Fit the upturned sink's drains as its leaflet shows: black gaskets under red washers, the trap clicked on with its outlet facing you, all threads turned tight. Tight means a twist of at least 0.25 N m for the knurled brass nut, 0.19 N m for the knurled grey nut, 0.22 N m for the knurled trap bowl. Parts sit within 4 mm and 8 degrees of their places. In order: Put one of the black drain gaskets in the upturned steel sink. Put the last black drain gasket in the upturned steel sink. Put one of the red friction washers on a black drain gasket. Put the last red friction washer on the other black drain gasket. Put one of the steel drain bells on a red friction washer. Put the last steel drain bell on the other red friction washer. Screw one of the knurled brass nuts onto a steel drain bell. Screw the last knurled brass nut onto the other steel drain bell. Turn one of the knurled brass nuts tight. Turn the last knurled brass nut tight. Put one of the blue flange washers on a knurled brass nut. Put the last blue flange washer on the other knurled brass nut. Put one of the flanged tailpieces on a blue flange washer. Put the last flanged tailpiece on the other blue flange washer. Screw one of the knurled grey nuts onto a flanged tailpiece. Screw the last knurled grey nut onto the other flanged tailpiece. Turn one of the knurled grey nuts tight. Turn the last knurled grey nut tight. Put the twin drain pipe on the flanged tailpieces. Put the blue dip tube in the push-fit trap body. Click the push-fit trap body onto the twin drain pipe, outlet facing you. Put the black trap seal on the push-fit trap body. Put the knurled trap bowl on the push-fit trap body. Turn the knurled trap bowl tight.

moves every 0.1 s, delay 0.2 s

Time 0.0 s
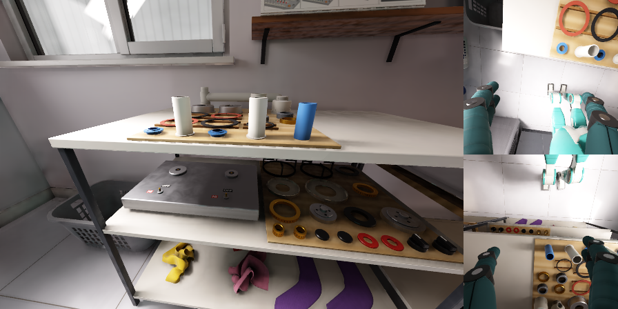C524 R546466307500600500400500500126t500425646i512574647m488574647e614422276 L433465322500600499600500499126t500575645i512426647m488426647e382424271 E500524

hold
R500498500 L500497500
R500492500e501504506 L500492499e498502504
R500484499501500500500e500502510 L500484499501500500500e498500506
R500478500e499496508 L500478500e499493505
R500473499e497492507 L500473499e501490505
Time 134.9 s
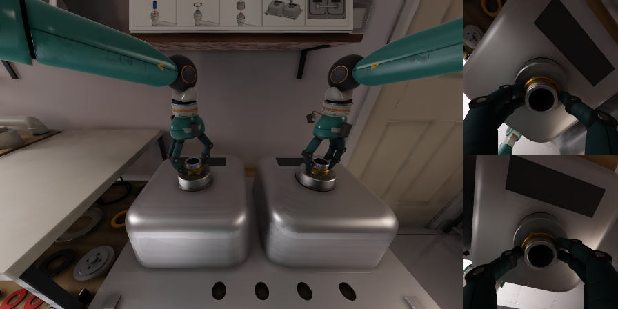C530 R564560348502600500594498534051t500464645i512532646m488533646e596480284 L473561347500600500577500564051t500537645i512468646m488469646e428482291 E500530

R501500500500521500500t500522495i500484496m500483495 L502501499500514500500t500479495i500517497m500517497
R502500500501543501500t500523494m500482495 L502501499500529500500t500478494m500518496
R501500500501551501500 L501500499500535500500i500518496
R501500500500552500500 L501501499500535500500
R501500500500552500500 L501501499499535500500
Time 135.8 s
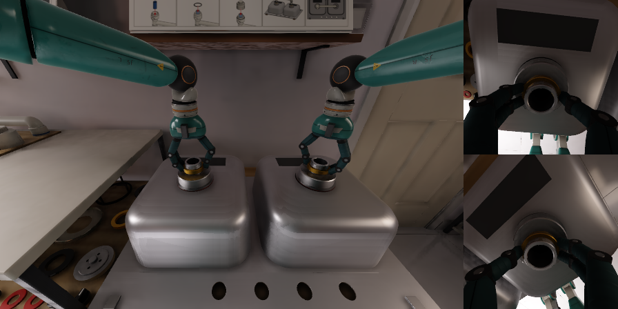C530 R564560348500600500574500432050t500465645i512531646m488533646e596481283 L473561347500600500600500498051t500536645i512468646m488468646e429482291 E500530

R501500501501551500500 L502500500499535500500
R501500501501552499500 L502501500499535500500
R501500501501552500500 L502501499500535500500
R501500501501552500500 L502500499500535500500
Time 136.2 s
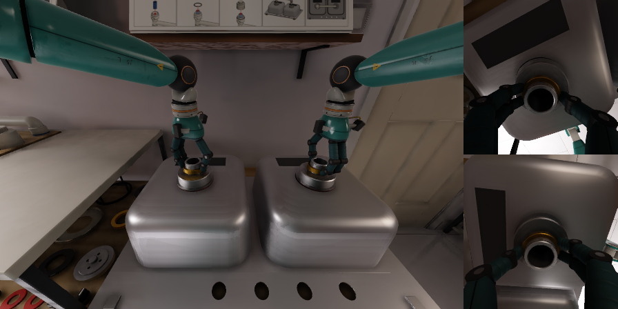C530 R564560348500600500496500400050t500465645i512532646m488533646e596482283 L473561347500600500582500443051t500536645i512468646m488468646e429482291 E500530

R501500501501552500500 L502500499499535500500
R501500501500552499500 L502501500499535500500
R501500501500552499500 L502501500499535500500
R501500501501552499500 L502500499500535499500
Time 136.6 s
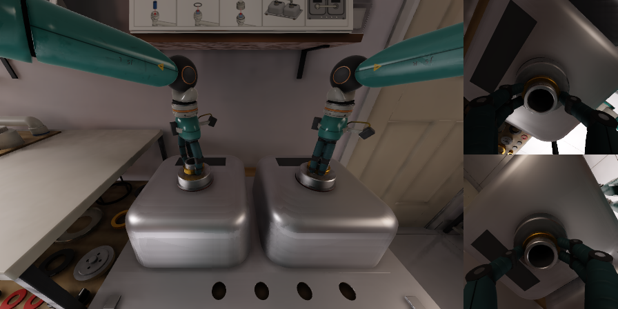C530 R564560348500600500433500425050t500465645i512532646m488534646e597482283 L473561347499600500549500413051t500536645i512468646m488468646e429481291 E500530

R501500501501552499500 L502500499500535499500
R501500501501552499500 L502501499499535500500
R501500501501552499500e500498501 L502500499499535501500
R501500501501552499500 L502500499499535500500
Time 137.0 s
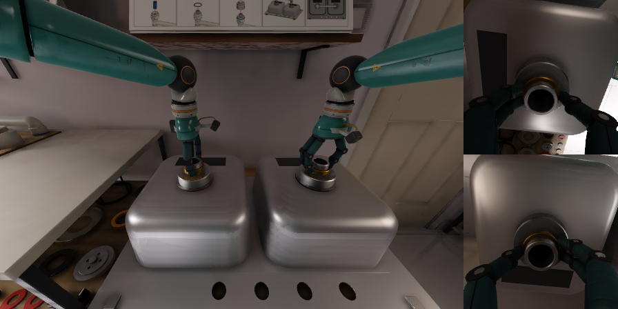C530 R564560348500600500400500494050t500465645i512532646m488534646e597483283 L473561347500600501500501400051t500536645i512468646m488468646e428481291 E500530

R502500501501548499500 L502500499499533500500
R502500501500530499500 L502500499500521500500
R502500501500511500500
hold
